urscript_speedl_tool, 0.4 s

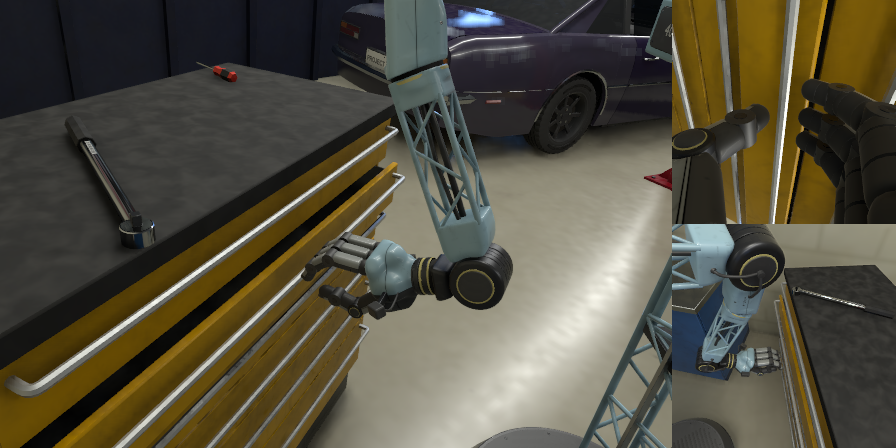R 24 533 747, -83 38 41, -36 -92 14, 29, tips 0 -27 175, 30 25 178, 0 25 178, -30 25 178. Camera 1441, 4 49 87, 100 -8 0

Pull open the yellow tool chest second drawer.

speedl(in_tool([-0.007, -0.004, 0.016, -0.02, -0.04, 0.07]), a=5)
rq_move(205)
set_thumb([0.000, 0.000, 0.000])
set_index([0.000, 0.000, 0.000])
set_middle([0.000, 0.000, 0.000])
set_ring([0.000, 0.000, 0.000])
